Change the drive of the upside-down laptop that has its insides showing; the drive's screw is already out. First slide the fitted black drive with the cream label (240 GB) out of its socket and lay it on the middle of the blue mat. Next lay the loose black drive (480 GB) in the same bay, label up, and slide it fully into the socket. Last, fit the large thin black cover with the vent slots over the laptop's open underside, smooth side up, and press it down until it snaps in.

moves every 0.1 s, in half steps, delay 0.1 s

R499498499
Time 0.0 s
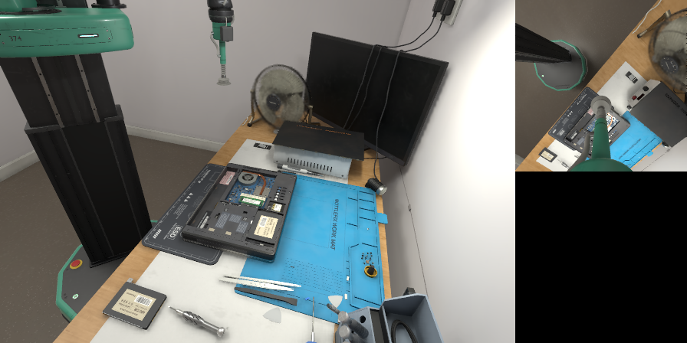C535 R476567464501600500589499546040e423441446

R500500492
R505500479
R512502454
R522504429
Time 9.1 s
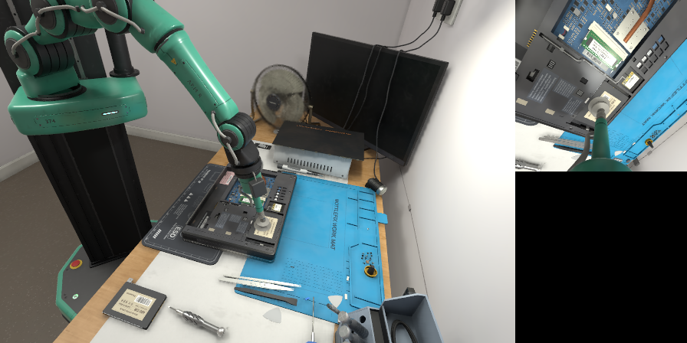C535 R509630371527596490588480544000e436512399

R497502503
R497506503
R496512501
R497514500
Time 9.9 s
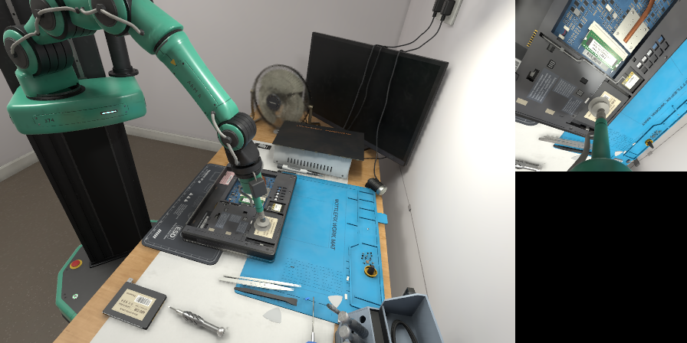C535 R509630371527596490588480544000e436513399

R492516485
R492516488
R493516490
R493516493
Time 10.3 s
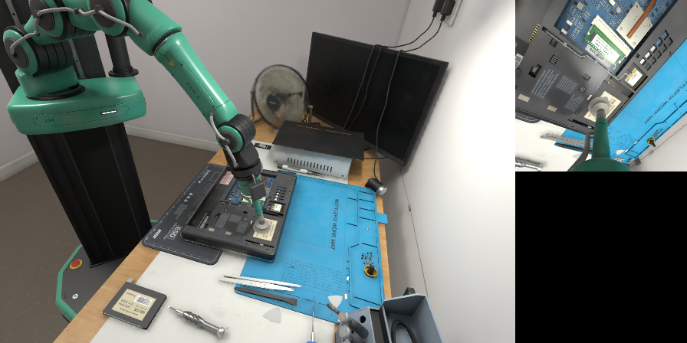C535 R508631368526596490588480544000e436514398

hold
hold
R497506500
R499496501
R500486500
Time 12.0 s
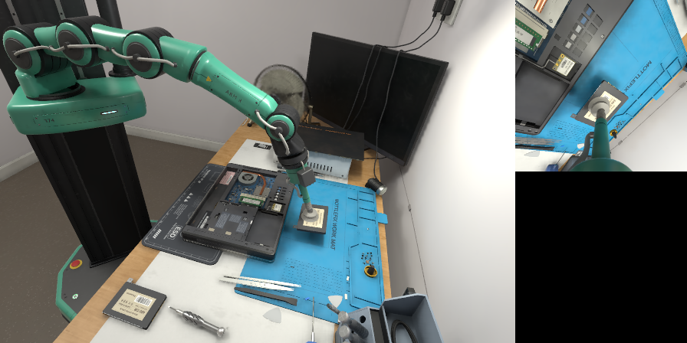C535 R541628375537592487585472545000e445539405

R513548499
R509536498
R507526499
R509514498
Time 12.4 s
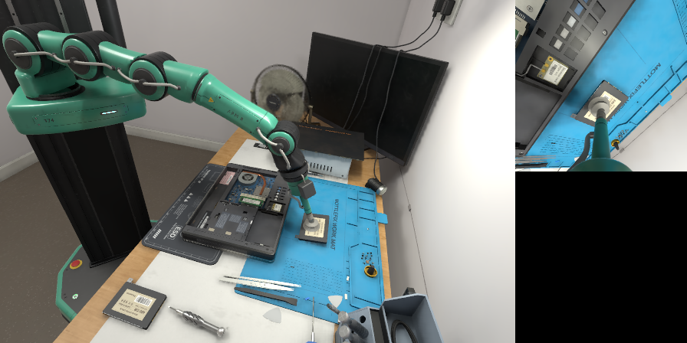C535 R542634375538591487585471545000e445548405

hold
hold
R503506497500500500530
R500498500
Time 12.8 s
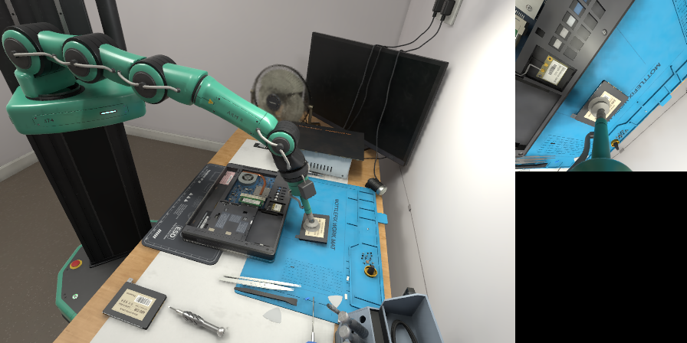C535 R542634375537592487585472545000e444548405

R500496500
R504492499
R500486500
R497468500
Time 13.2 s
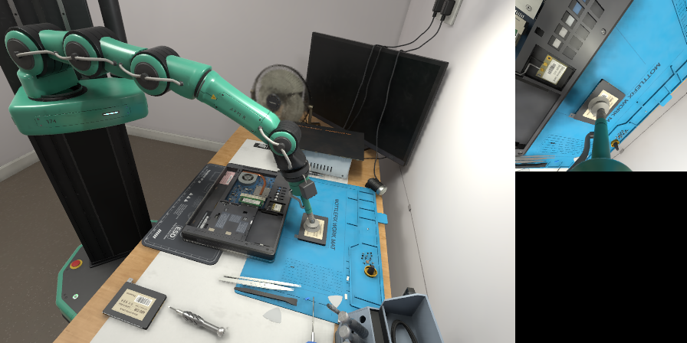C535 R542633375537592487585472545040e445542405

R494444500
R492426497500502500500
R476428489501506501500
R453448478503510503500
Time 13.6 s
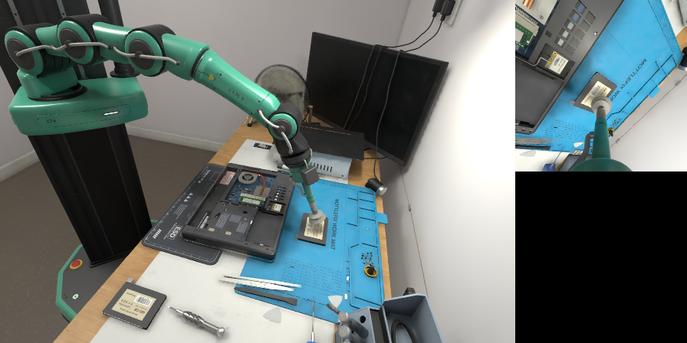C535 R540621374537592486586472543040e444528404

R429470467504514507500
R411488456505518509500
R402500451507522510500
R402500451507522510500
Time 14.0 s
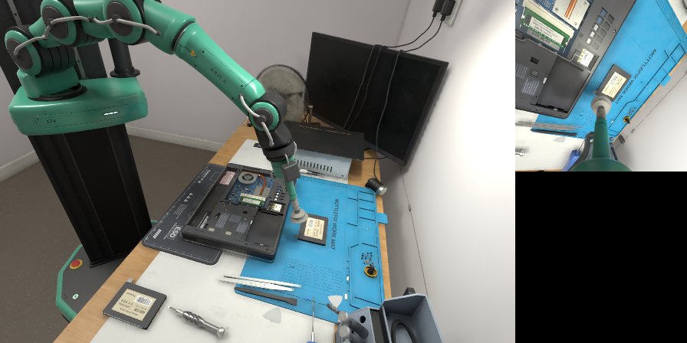C535 R524617365531594485592474531040e438514400

R400500453507522510500
R400500453507520510500
R402500451507520510500
R402500451507522510500
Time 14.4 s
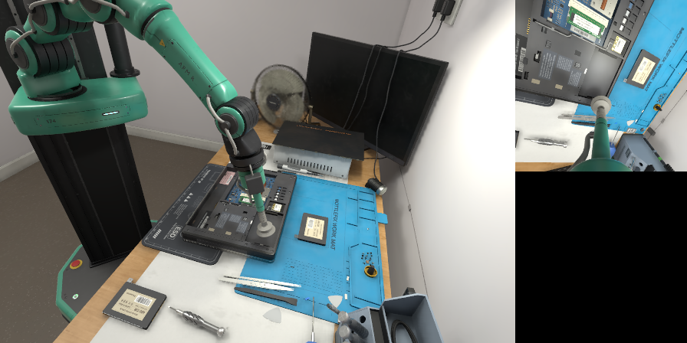C535 R503618354523596486597480515040e430505394

R402500451507522510500
R402500454507520510500
R403498453507520510500
R402498451505520512500
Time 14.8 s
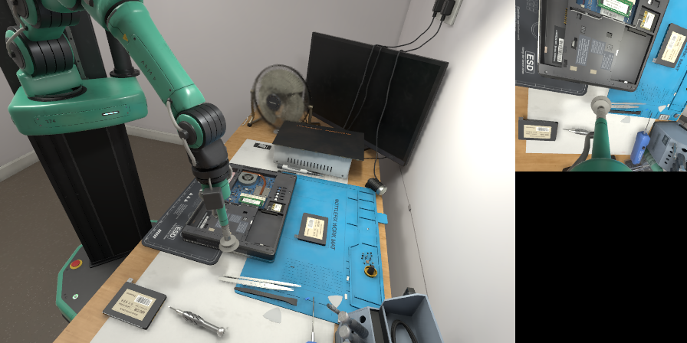C535 R482618344514598488599486499040e423501388

R402500451505522512500
R402500451507522510500
R402500451505520509500
R403500453505520509500
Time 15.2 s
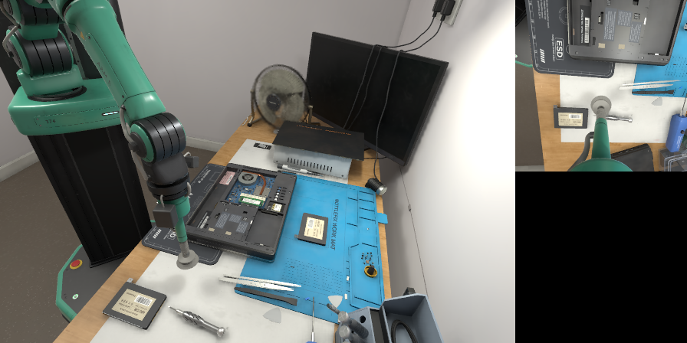C535 R462619333506599491598493483040e415498381

R404502454507520510500
R409506456507520510500
R431522466504516507500
R454538479501510504500
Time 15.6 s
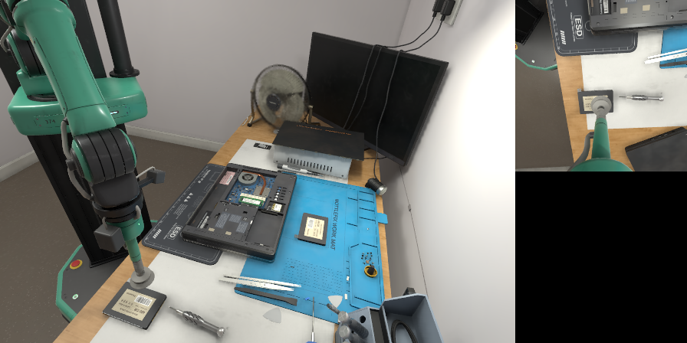C535 R444621324499600496595500470040e409500374

R478540490500504503500
R490532498
R499516501
hold
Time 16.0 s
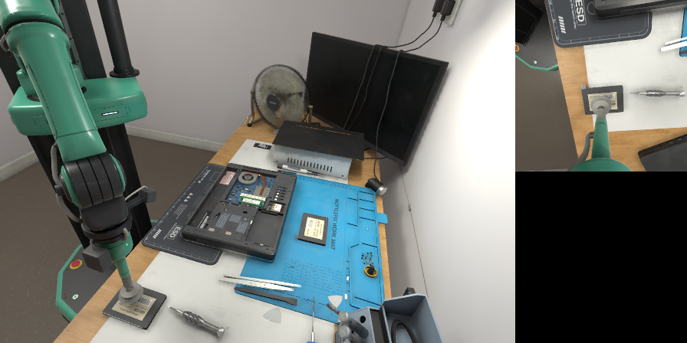C535 R441628323497600496595502468040e409504372

hold
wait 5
R499498499
hold
hold
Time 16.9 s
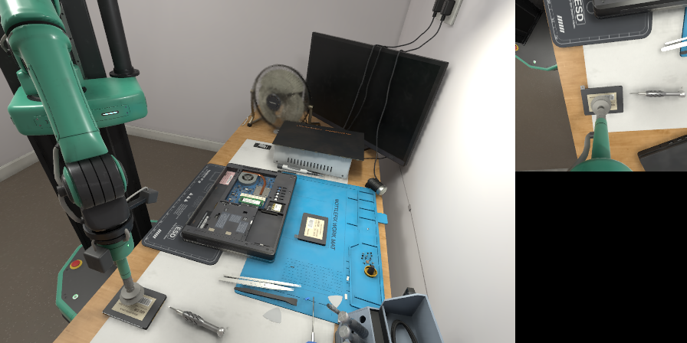C535 R441628323497600496595501468040e409504372

hold
R500512503
R503522503
R503528503
R501526501
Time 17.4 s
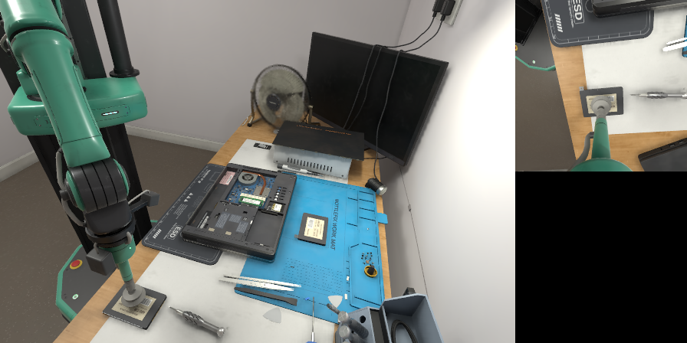C535 R442631323497600496595501468040e411507371

R497522500
R496514498
R496506498
hold
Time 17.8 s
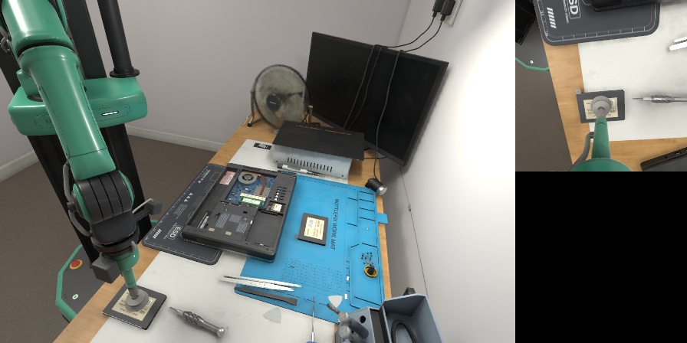C535 R442635323497600496595501468040e411510370

hold
R499500501500500500460
hold
hold
hold
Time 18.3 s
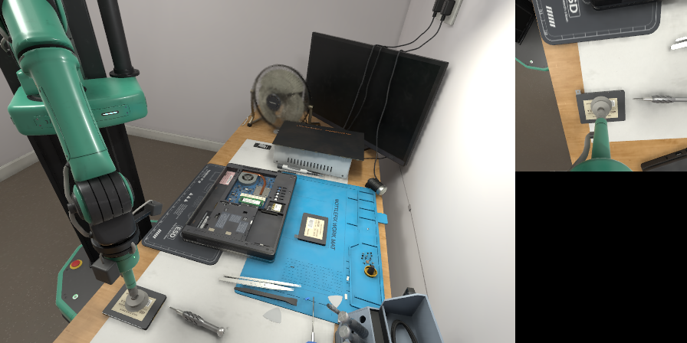C535 R442635323497600496595501468000e411510370

hold
hold
hold
hold
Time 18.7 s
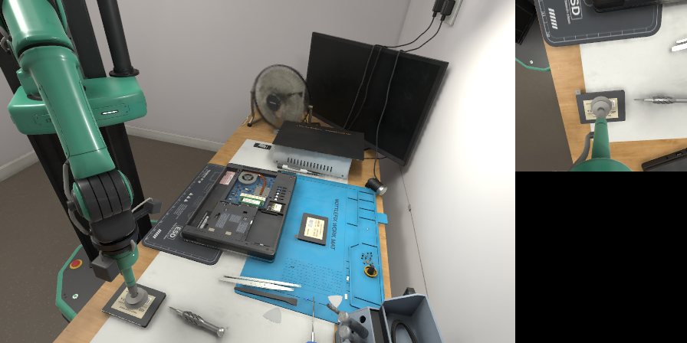C535 R442635323497600495595501468000e411511370

hold
R500490497
R500478497
R500462497
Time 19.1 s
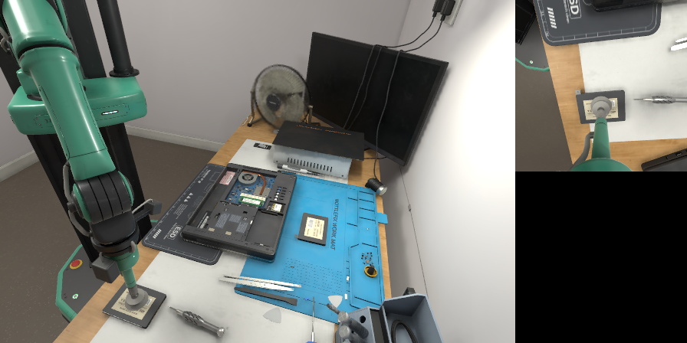C535 R442634323497600495595501468000e411509370

R499454499
R500456497
R499470499
R499486499
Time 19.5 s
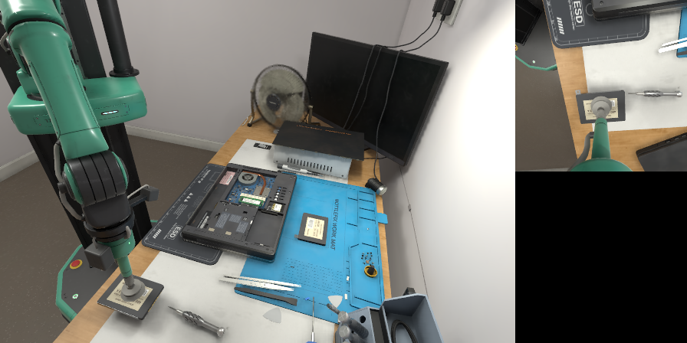C535 R442625323498600495595501468000e409503372

hold
hold
hold
hold
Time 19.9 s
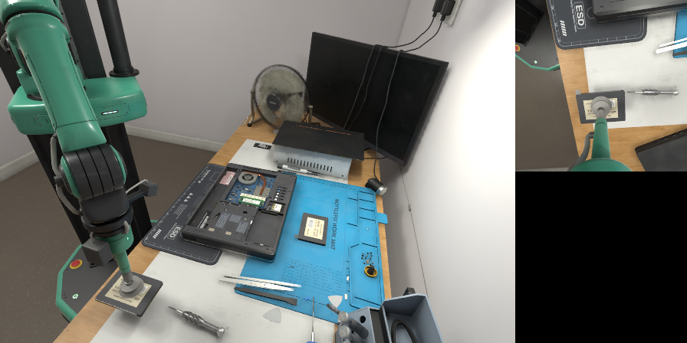C535 R442624323497600496595501468000e409503372

hold
R500504497
R500504494
hold
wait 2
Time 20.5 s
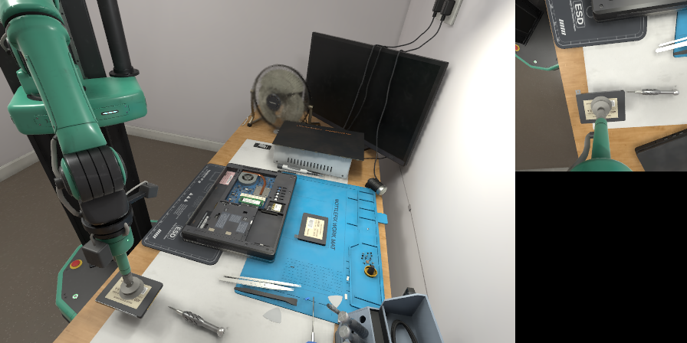C535 R442624323497600496595501468000e409504372

R506500503500496500500
R514500509499490501500
R526498517499480501500
R537498523499474499500
R547496528499468499500
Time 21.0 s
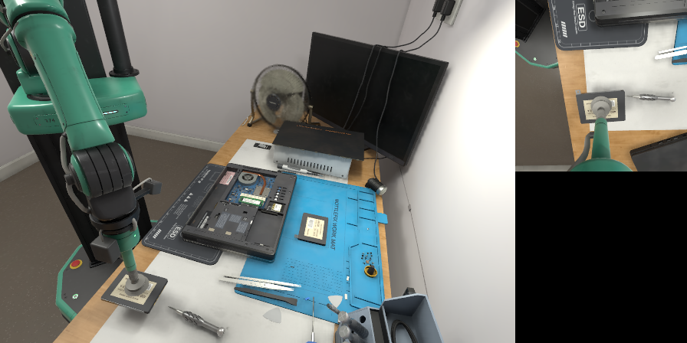C535 R446624325497600494598501478000e412503375

R551496532499464499500
R552494534499462499500
R552496534497464497500
R552496534497464497500
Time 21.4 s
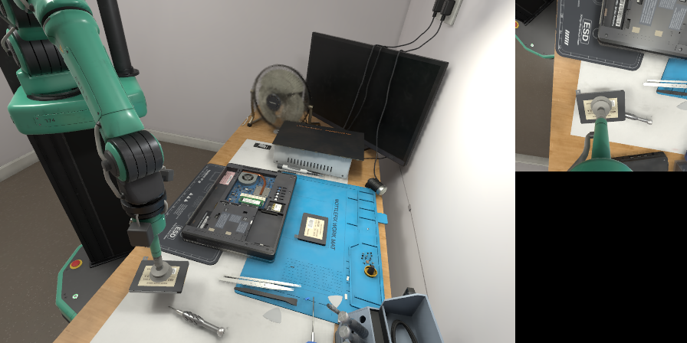C535 R457623333500600493600500504000e417502380

R552496534499464499500
R554494532499464499500
R554496532499462499500
R552496534497462497500
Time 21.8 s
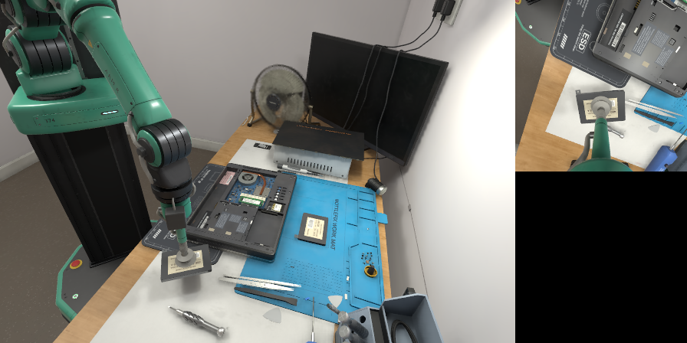C535 R468622340503600491595499530000e421502384

R552496534497464497500
R552494534499464499500
R552496534499464499500
R552496534497464497500
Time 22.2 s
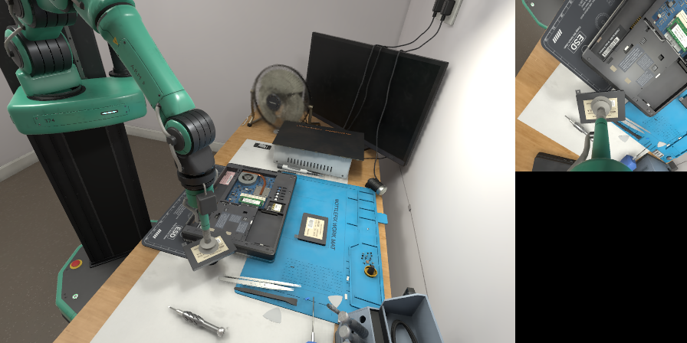C535 R479621348507599491584499555000e425503389

R554496532497464497500
R554494532499462499500
R552496534499462499500
R554496535497464497500
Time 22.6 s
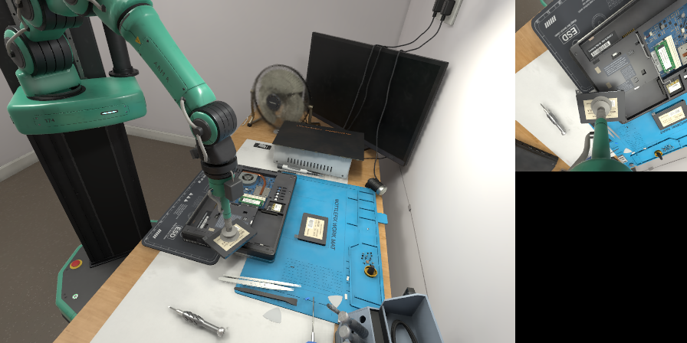C535 R490620356510599492565500576000e429505393

R554496535497464497500
R555496534499464499500
R552498531499464499500
R544508528499470499500
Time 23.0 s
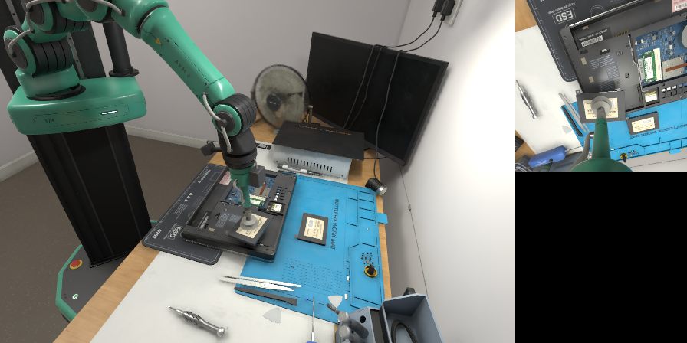C535 R501619363513599493543500590000e434509397

R534518523500476497500
R519528512500486497500
R510528502
R504518499
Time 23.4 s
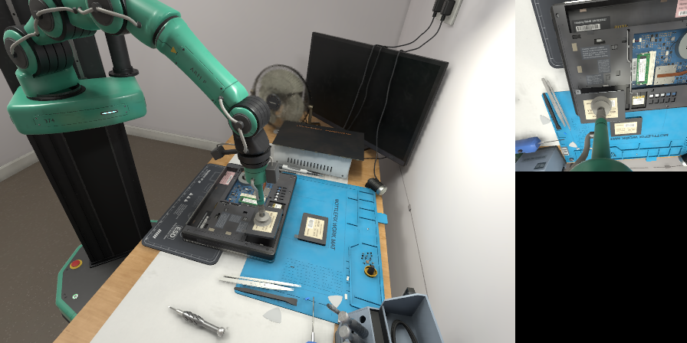C535 R507622367515599495529500596000e436514397

hold
hold
R501502499499500501500
hold
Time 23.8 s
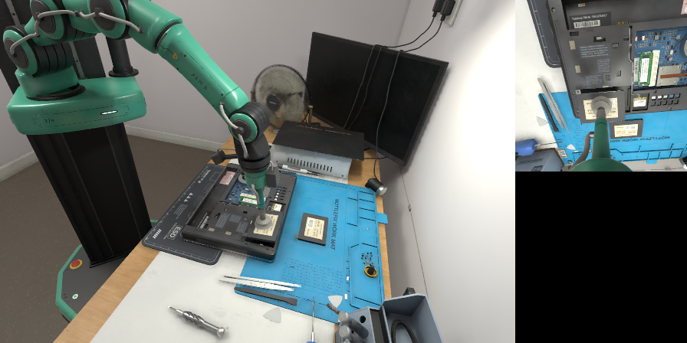C535 R507624367515599495529500596000e436514397

hold
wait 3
R503502500
hold
hold
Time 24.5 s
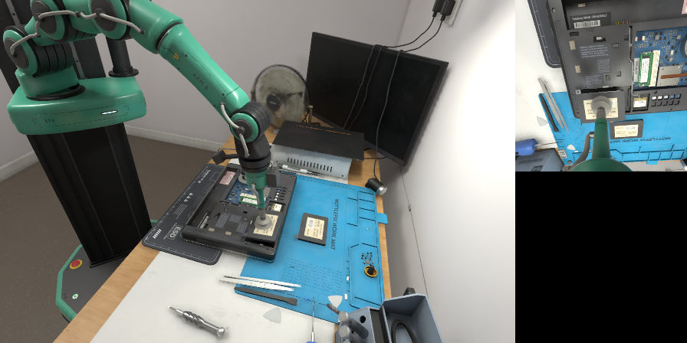C535 R507624368515599494529501596000e437515398

R504500499
hold
hold
R501504501
R503506503
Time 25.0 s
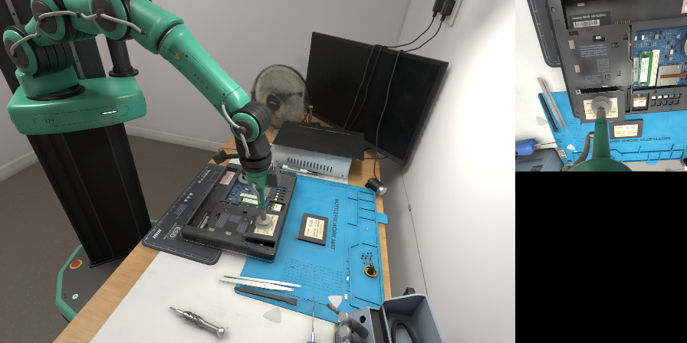C535 R508624368515599494529501596000e437515398

R503508503
R503510503
R501512501
R501512499
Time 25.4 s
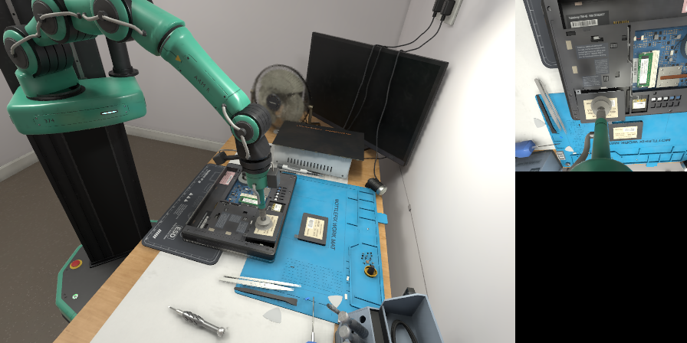C535 R508626369515599494529501596000e437516398

R499510499
R494510500499500501500
R496510501500500506500
R500510500502500509500
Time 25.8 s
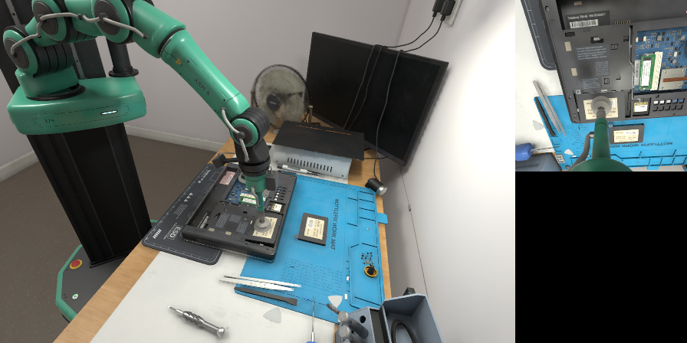C535 R507628369513599494529502596000e438517398

R501514499504500513500
R501514499504500513500
R503512503502500509500
R505512506
